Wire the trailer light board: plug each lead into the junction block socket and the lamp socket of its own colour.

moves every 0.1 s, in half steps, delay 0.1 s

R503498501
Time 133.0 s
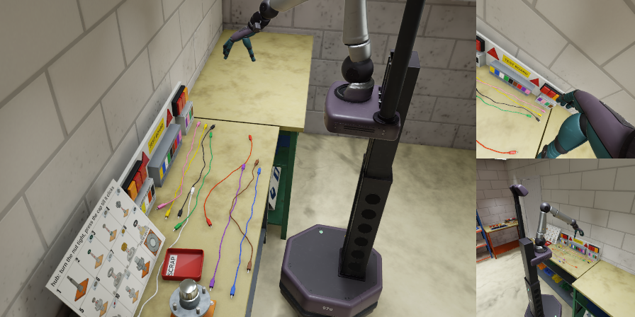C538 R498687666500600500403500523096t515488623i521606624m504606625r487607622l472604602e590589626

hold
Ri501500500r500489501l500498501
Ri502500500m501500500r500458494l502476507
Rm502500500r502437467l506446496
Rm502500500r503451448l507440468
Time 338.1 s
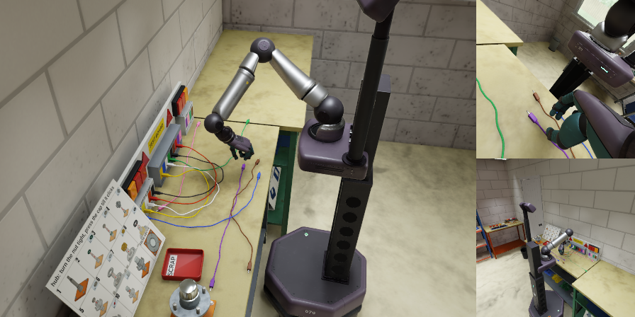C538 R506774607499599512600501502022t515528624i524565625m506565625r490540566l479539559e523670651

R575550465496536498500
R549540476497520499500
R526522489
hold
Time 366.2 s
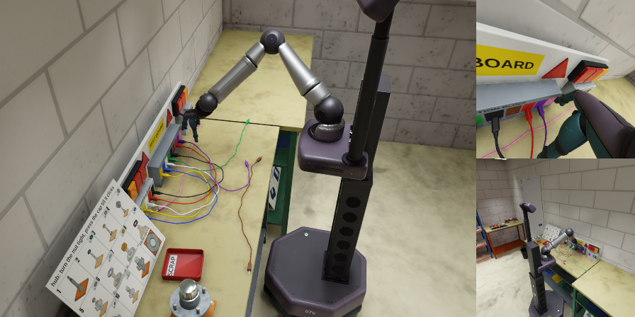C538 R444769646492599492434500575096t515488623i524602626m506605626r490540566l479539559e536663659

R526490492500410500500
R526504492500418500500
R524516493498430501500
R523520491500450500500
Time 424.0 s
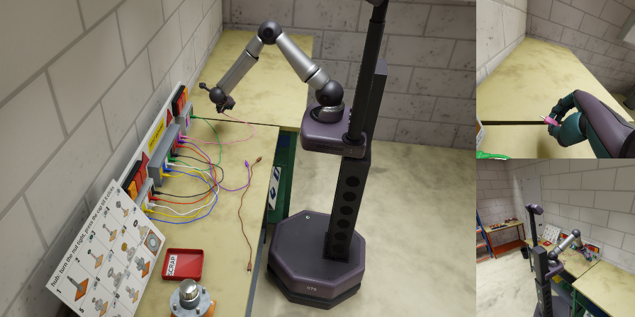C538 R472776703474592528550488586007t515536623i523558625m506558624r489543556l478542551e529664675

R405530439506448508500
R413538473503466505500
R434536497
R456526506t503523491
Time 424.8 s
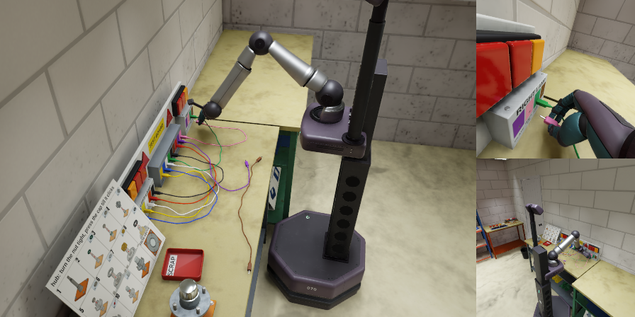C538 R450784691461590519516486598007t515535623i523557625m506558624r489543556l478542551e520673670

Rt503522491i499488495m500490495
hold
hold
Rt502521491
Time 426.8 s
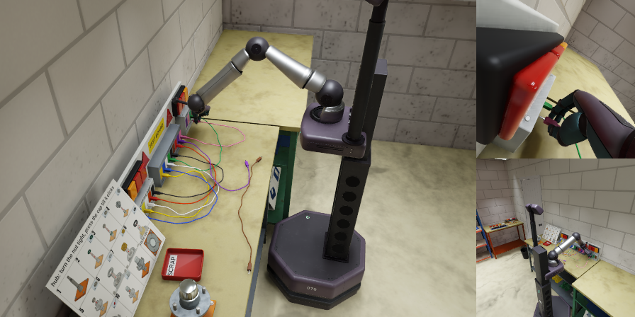C538 R445782692491598516519486597008t514534624i523557625m506557625r489543556l478542551e516681671

R494498502499500498500i499492497
Rt502514495m499494497
R498498501i499493497
R498498501t502513496m500494498
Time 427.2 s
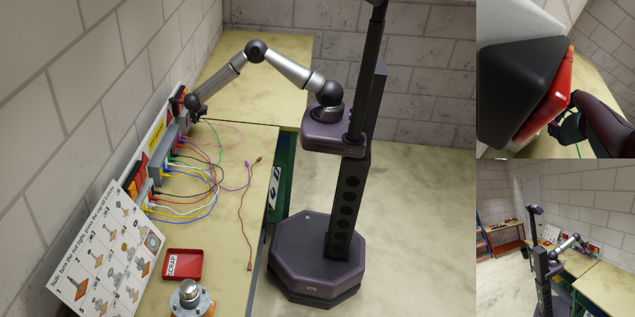C538 R444782692493599515519486597008t514534624i524557626m506558625r489543556l478542551e516682670

R498498501t502514496
R497498502t502516494i498492497m500493496
R495498503m499492496
R494498502t502516495m499493497
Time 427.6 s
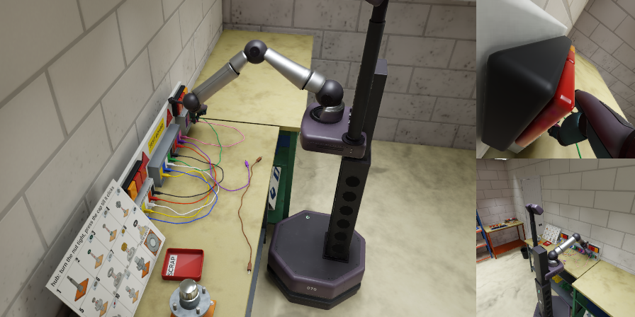C538 R443782692493599515519486597008t514534624i524557625m506558625r489543556l478542551e515683670

Rt502518494i499491497m499492497
Rt503520493i499490497m500491496
hold
Rt503518494
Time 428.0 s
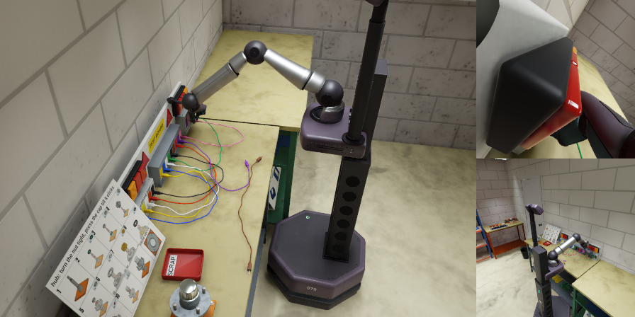C538 R443782693493599515519486597008t514535624i524557626m506558625r489543556l478542551e515683670

Rt502517494i498491496m499492496
R500500500500500500500t502515495i498492497
Rt502514495i498493497m499493497
hold
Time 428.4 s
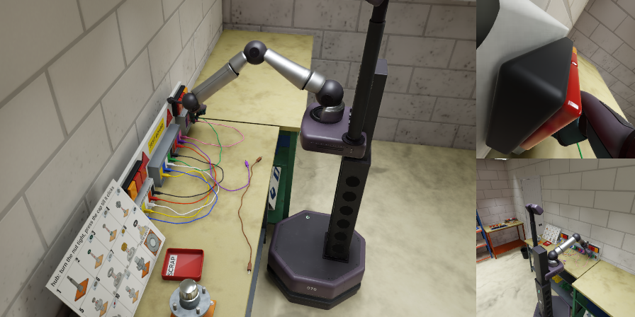C538 R443782693493599515519486597008t514535624i524557626m506558625r489543556l478542551e515684670

R501498502t502515495
Rt503517494i499491497m500492496
R498498501501500502500t504528488i497485494m499487493r500500501l501500501
R497498502501500504500t507541477i495478490m499480488
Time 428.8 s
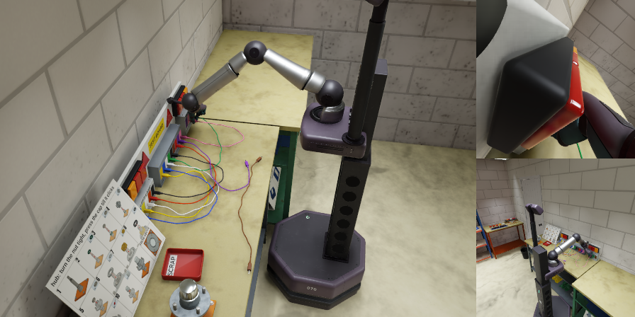C538 R443782693493599515519486597008t514535624i524557625m506558625r489543556l478542551e515684670

R489498502502500506500t507543475i495478489m499479488
R486498505r500500499
R482496503i494478489l500500499
R480494502t508542475
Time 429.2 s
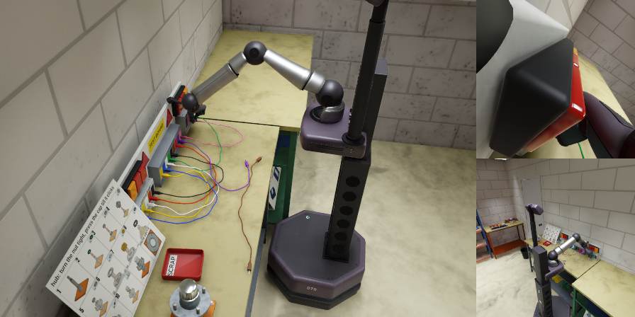C538 R441782693491598516520486597006t514536624i524556625m506558625r490543557l479542552e515684670

R480494502
hold
R487494502499498503500
hold
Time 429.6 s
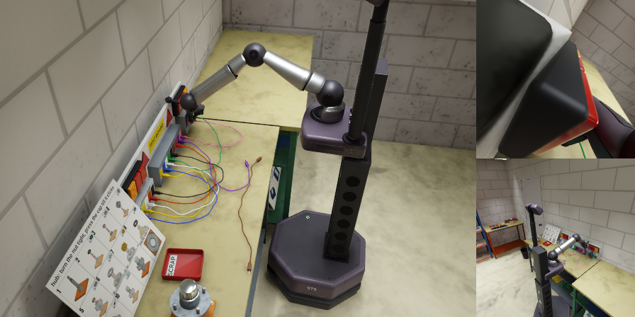C538 R440782693492598516520486597006t513536623i525556625m506558625r490543556l478542551e514686669

hold
R494496502
R498498501
R504498499
R507498500t506533484i495483492m499484491
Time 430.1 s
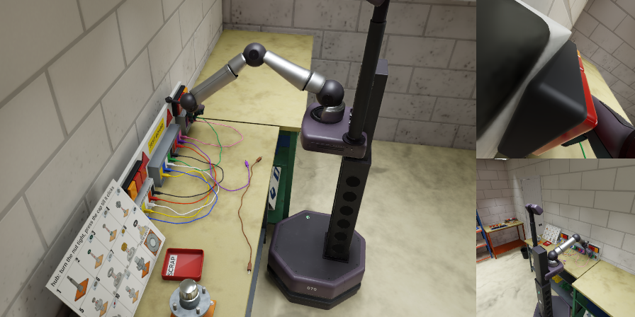C538 R440782693491598516520486597006t513536623i525556625m506558625r490543556l478542551e514685670

Rt501512496i498494498m500494498
Rt499499500i501501500m501501500
Rt500497500i502502500m501503500
Rt499496500i501504500m500505500
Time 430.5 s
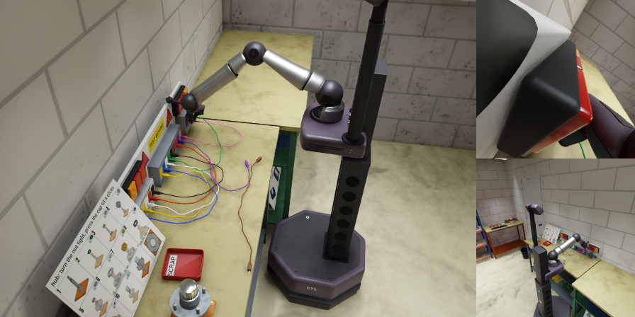C538 R440782693490598516519486597010t513534624i524558626m506559625r490543556l478542551e514684670

R503500501t500493500i500508500m500508500r500498504l500498504
R503498501t501495500i500506499r500499504l500499503
R512486499t502498501i500503500m500506501r500498507l501498506
R524470493m500506501l501500503
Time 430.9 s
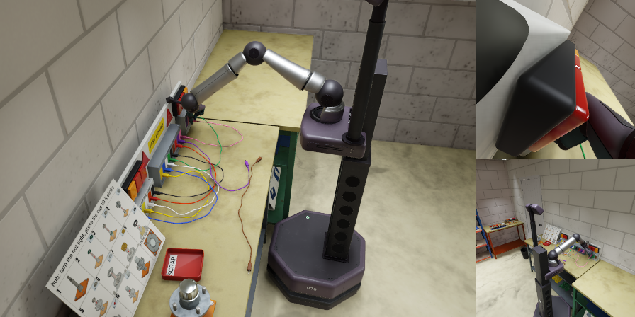C538 R440781693490598516519486597022t514528624i524565625m506564624r490541560l478540554e515684670

R552456469500506500500t501501500r500499505l500500503
R578452441498514501500m500498500r500500502l500500502
R596462414496530501500r500500502
R605476396493542500500
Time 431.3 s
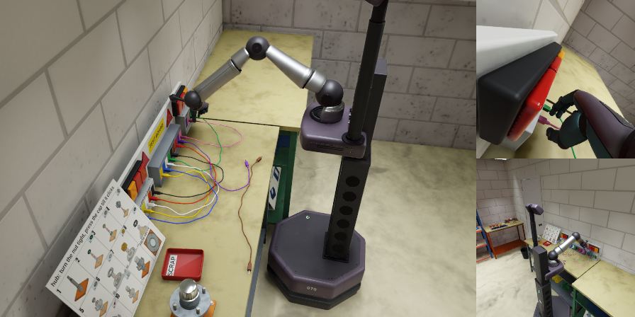C538 R449775687490598516523486596023t515529624i524565626m506568625r490540565l478540558e519674669

R607488387493554500500l501500501
R606496383493560500500m500499500
R605498381493562500500
R606500378491564501500
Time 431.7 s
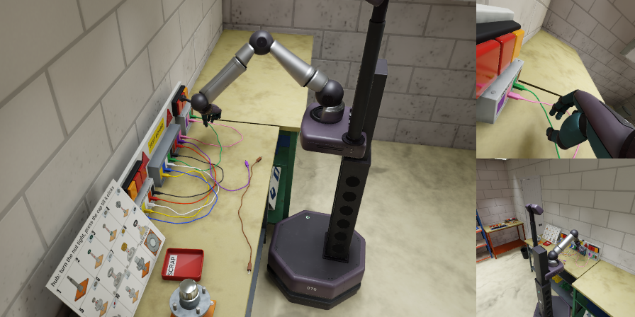C538 R464773672493599515546490588022t515529624i524565626m506566625r490540566l479540559e520670665

R606498378492564503500l500499501
R606498378493564505500
R607498380493564505500
R606502378493564505500
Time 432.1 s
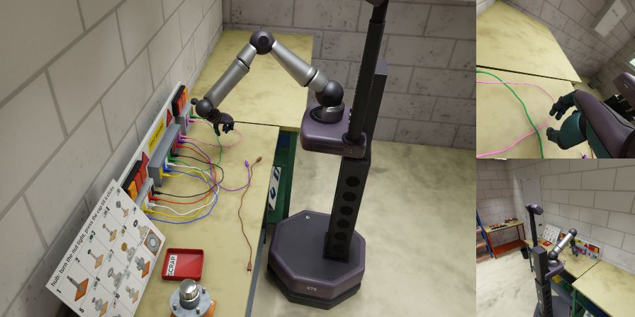C538 R480773652496599513574494567022t515529624i524565626m506565625r490540566l479539560e521668661

R605508381493562505500e506486477
R601518386493560505500
R588534403495548503500
R572548421497536502500e480530502
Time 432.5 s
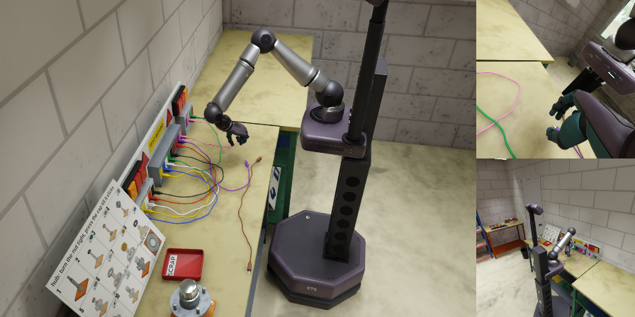C538 R497774633497599512592498538022t515529624i524565626m506565625r490540566l479539560e522665658

R550548446e476536507
R532538466497512499500
R517520483
hold
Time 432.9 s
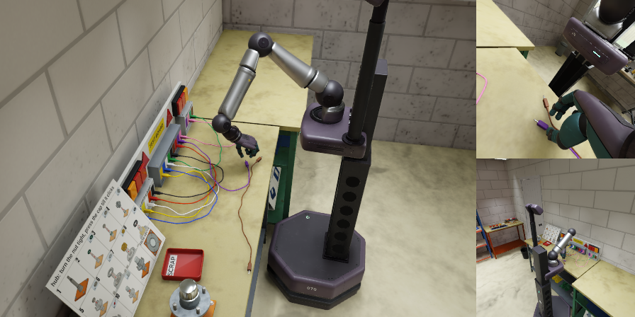C538 R506781622498599511597500523022t515529624i524565626m506565625r490540566l479539560e519670657

R506502498
hold
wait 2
R501506504
R500516507500502500500
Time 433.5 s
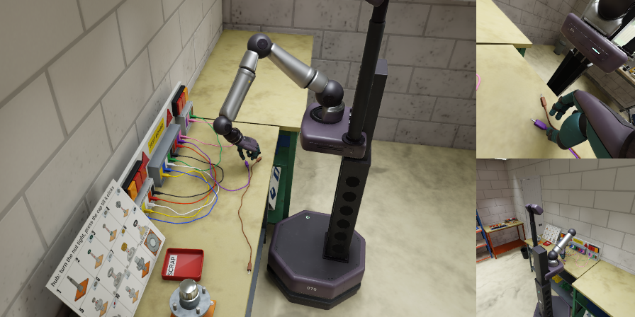C538 R507783621498599510598500522022t515529624i524565626m506565625r490540566l479539560e518670657

R501530512500506500500
R502540513
R501544512498506501500
R501540509
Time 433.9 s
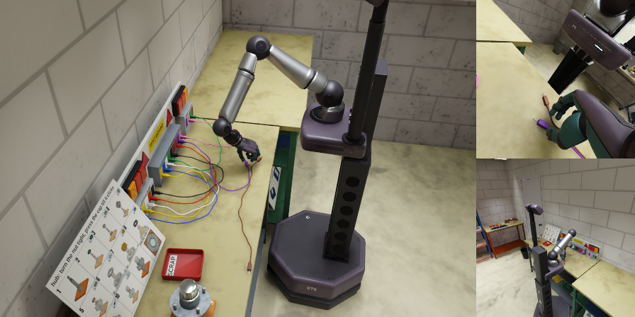C538 R507787622499599511598499520022t515529624i524565626m506565625r490540566l479539560e517673658

R502530506
R502520503
R501512502
R501506502t500504500i500494500m500495500
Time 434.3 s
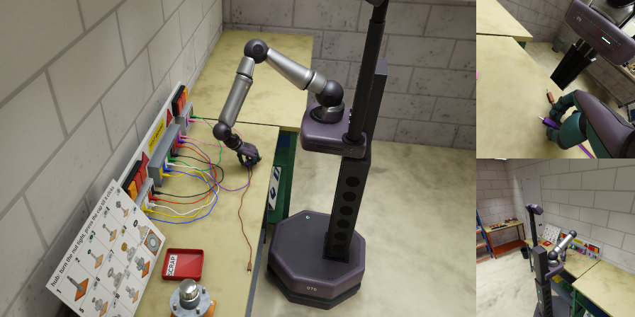C538 R507792623498599510598500518022t515529624i524565626m506565625r490540566l479539560e515677658

R501504502
R501506502501500502500t500504500i499493499
Rt500504500m500500499
Rt500504500i500497500m500501500
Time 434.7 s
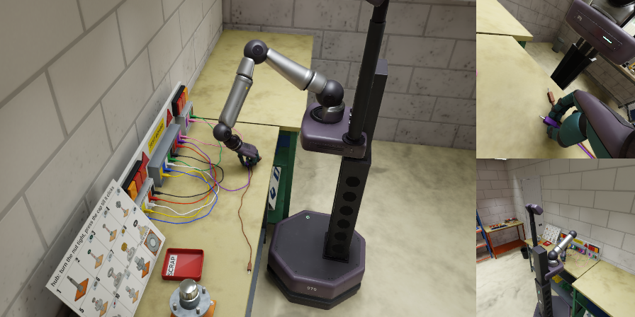C538 R508793623499600510598499518014t515532624i524559626m506563626r490540566l479539560e515677658

Rt501507498i499496499m500495499l500500499
Rt503524490i498487495m500486495r500500497l500501498
Rt505538479i496479490m499478490l501500497
Rt506537480i496479490r500500497l501501497
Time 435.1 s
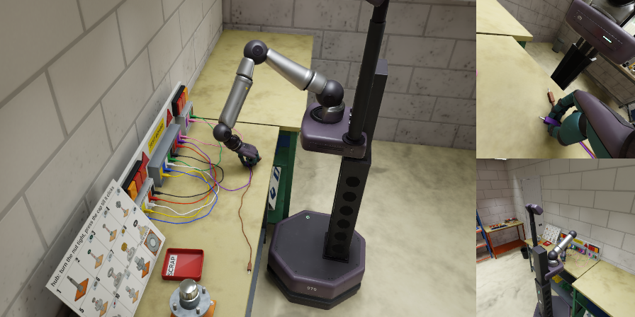C538 R507793623499599510598499518007t514537623i525558625m507561624r490540564l478539558e514678658

Rt506534481i494481491m498482492r500500497
Rt506533483i495481492r500500497l501501498
Rt506531484i500481492m498484493r500500497l500500498
Rt506530486r500500497l500500498
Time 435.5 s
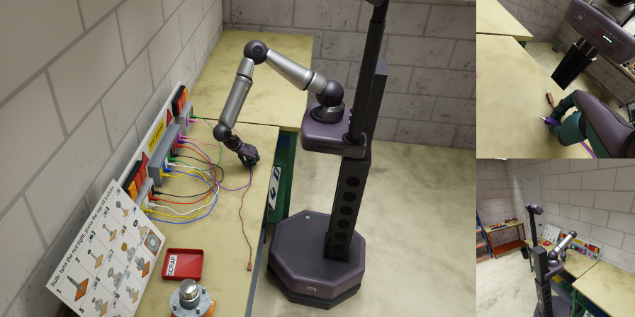C538 R507793623498599510598500518007t513538623i520558625m506560624r490540561l479540556e514678658

Rt506528487i500482493m500486494l500500498
Rt505526489i498483494m501486495r500501498l500501498
Rt505525489i498485494m500487495r500501498l500501498
Rt504524491m499488496
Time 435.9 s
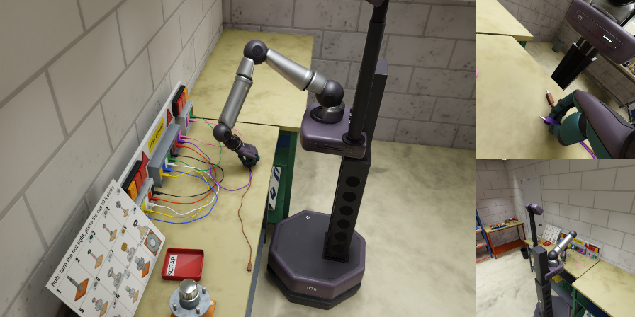C538 R507793623498599510598500518007t514537623i524557626m506559624r490540558l479540553e514677658

Rt503521492i497487495m499490496r500501499l500501499
Rt503520493i497489496m500491497l500501499
R500494500t503518494i497490497m500492498r500501499
R499478503t503517495i498490497r499501499
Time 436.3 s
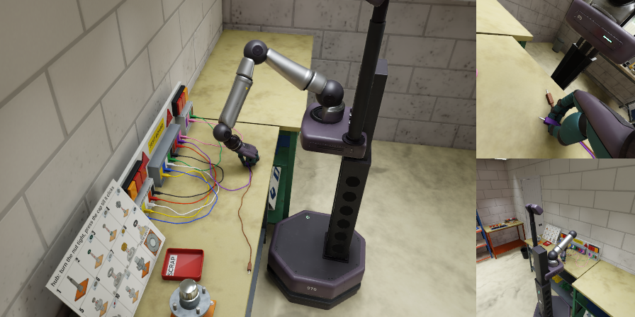C538 R507793623498599510598500518007t514535624i524557626m506559624r490541557l478542551e514677658

R494450512503494501500t503516495r499501499
R484416523504484499500t502515495i498491497m500493497r500501499
R467400544509468499500t502512497i498493498m500495498
R449400567514454500500t501509497i499494498m500496498r500501500
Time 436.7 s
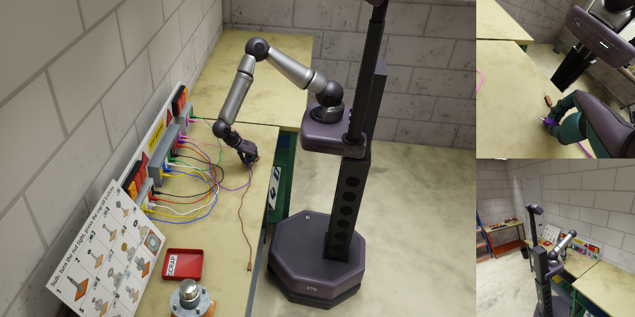C538 R505785625498599512597500523008t514535625i524557626m507558625r490543556l478542551e518671659

R431424587517444500500t501508498i499494498m499497499r500500501l501499501
R418456600520438501500t501507498i499495498r500499502l501499502
R411484610521436502500t501506499i499496499m500498500r500499503l501499503
R410500616521436505500i500497499m500498499r500499503
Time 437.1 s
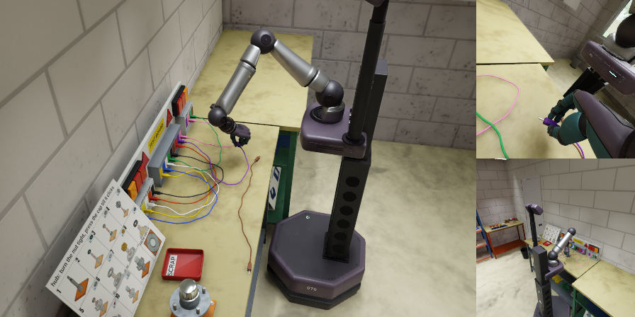C538 R494773639493598519586496551009t514533625i524556626m506559626r490542557l479541552e521666658

R408508617519436506500t501506499r500499503l500499502
R409510619518436509500t501505499r500499503l500499502
R409510619518436509500i499497499l500499502
R410510620518436512500r500500502l501500502
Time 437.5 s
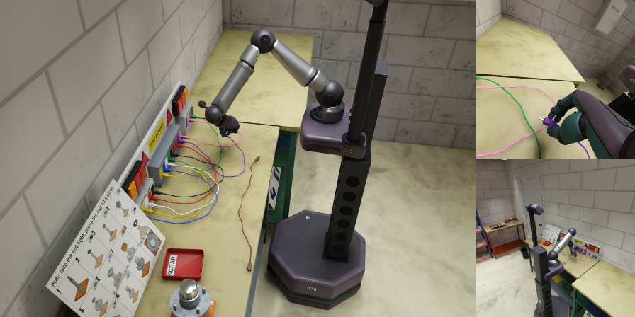C538 R480774655484596524566492575009t514533625i525556626m506559625r490541561l478540555e522666660

R408512617516436513500m500499499r500500502
R405518612515438514500t501504499m500499500l500500501
R406528592511446512500l500500501
R411540564507462510500r500500501
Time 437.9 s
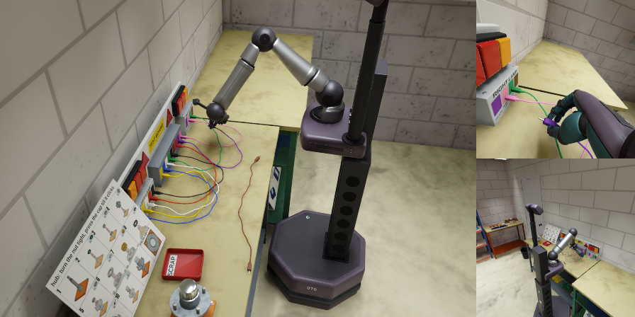C538 R462776676467591524533487593010t514533625i524556626m506559626r490541563l479540557e522667665

R425540535503478505500
R444536517502490503500l500500501
R466522507
R483512504499498503500
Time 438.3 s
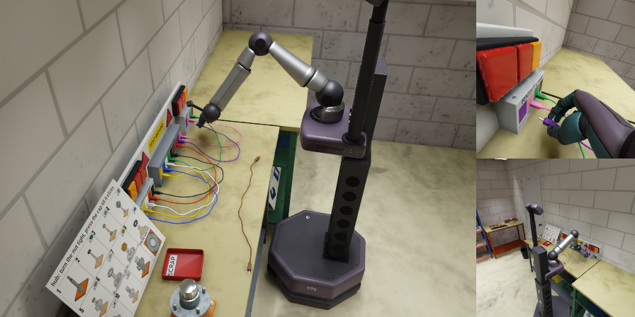C538 R451782683462590522521486597010t514533625i524556626m506559626r490541564l479540558e519673667

hold
hold
hold
hold
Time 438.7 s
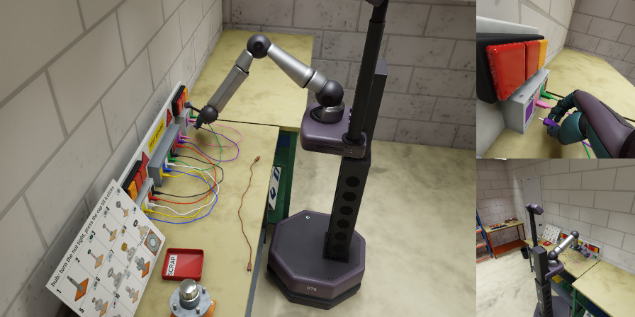C538 R448783683461590521521486597010t514533625i524556626m506559626r490541564l478540558e518675666

R497496502498504489500
R489492502495508475500
R479486505492512460500
R472486505490514454500
R473488504490512461500
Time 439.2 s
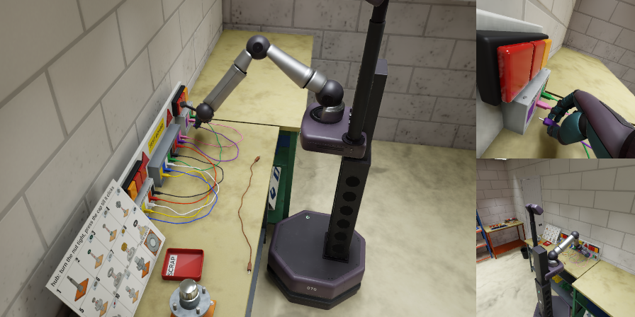C538 R447782684475595520523486596010t514533625i524556626m506559626r490541564l478540558e516679667

R478492503492510471500
R485494503494506485500
R491496504
R495498503499500498500
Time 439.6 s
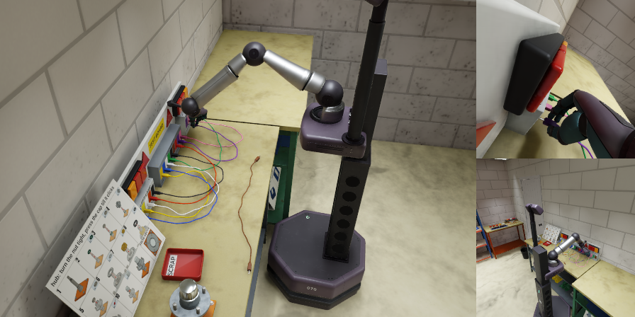C538 R443781684492598517526486596010t514533625i524556626m506559626r490541564l478540558e513684667

R497498502
hold
R498498501
R498498501
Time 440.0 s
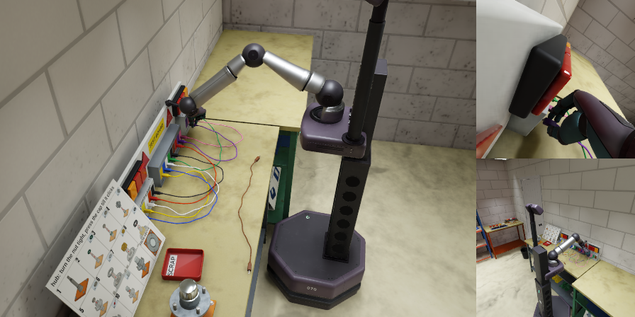C538 R442781684492598517526486596010t514533625i524556626m506559626r490541564l478540558e513685667

R497498502
R495500503
R494500502
hold
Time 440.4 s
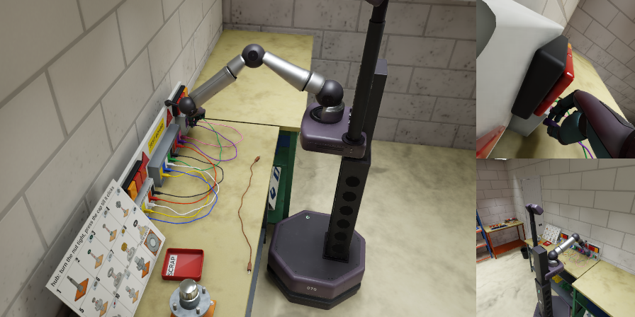C538 R442781684492598517526486596010t514533625i524556626m506559626r490541564l478540558e513686666

R498498501
hold
hold
hold
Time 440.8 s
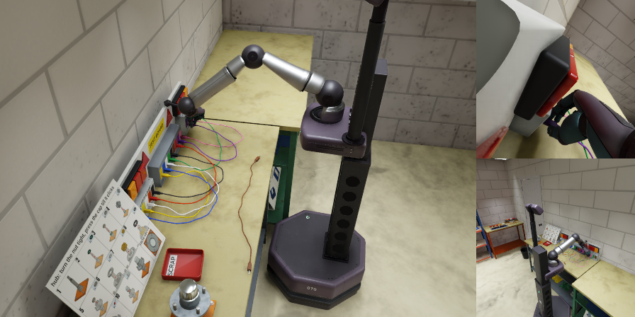C538 R441781684492598517526486596010t514533625i524556626m506559626r490541564l478540558e513686666

Rt503515495i498493497m500494497
R500498500499500503500t505530487i497486494m499487493r500500498l501500498
Rt508543476i495478489m498480488r500500497
Rt509545473i495476488m498478487l501500498
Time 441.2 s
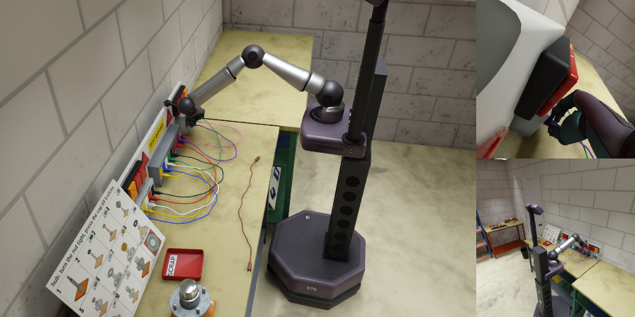C538 R441781684492598517526486596007t513535624i524556626m507558625r490541563l479540557e513686666

R497498502i494476488r500500497l500500498
R492498503l500500498
R488498504r500500497l500500498
R485496503
